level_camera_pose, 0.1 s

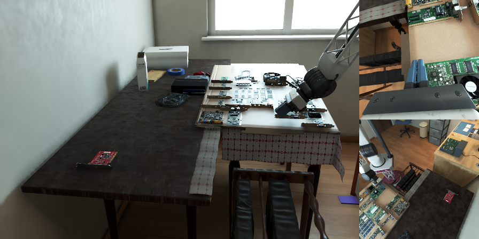R 388 523 1267, -72 68 13, 18 0 98, 0. Camera 595, -2 39 92, 100 4 0
R597631567428568513518500598000

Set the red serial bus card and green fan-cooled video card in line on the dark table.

R596627567428568513518500598000
